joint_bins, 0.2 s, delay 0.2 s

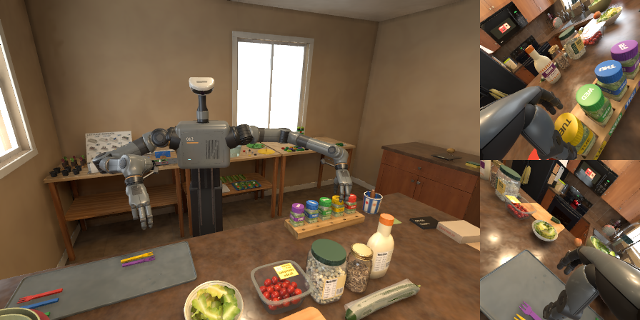R joints 17 68 -20 133 53 -70 34, 520 -216 204, 1 1 -100, 94 35 1, 70, tips 17 3 124, 27 90 125, 6 90 125, -13 40 67. L joints -51 72 45 88 109 -57 -42, 305 699 144, -1 -2 -100, -100 9 0, 70, tips 17 -3 124, 27 -90 125, 6 -90 125, -13 -40 67. Torso joints 781. Base. Camera 1322 38 701, -94 12 -32, 13 99 1

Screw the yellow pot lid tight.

128 128 129 128 128 128 128 187 128 128 128 128 128 128 128 128 128 128 128 128 133 116 118 150 48 120 241 188 128 128 128 128 128 128 128 128 128 128 128 128 128 128 128 128
